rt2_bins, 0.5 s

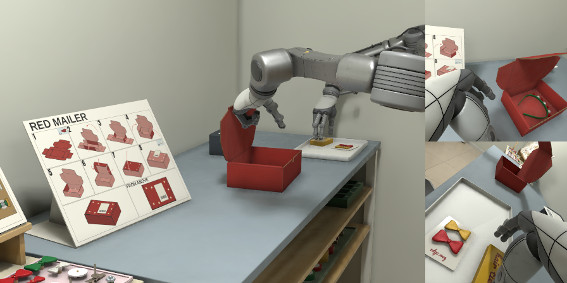R 519 -560 807, 0 0 -100, 33 94 0, 95, tips 10 -5 134, 25 107 135, 7 106 135, -11 44 71. L 575 232 982, -24 -62 -75, -97 23 13, 58, tips 10 0 134, 16 -102 135, 7 -47 80, -11 -43 71. Camera 222 1728 1259, 30 -93 -21, -95 -31 0

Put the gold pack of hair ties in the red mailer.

0 129 128 119 128 128 111 22 128 128 128 128 128 128 128 128 128 128 128 128 128 128 128 128 128 128 112 128 128 128 128 128 128 128 128 128 128 128 128
